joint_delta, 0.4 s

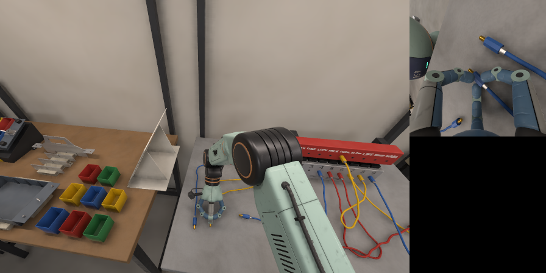R joints -26 52 87 12 72 15, 339 240 868, -62 -4 -78, 78 6 -62, 15, tips 0 -15 131, 14 6 131, -15 6 131. Torso joints 304. Base. Camera 54 222 1565, 75 11 -66, 14 -99 0

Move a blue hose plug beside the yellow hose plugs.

R499475507500520504485t500504499i494498497m506498497 B500500500
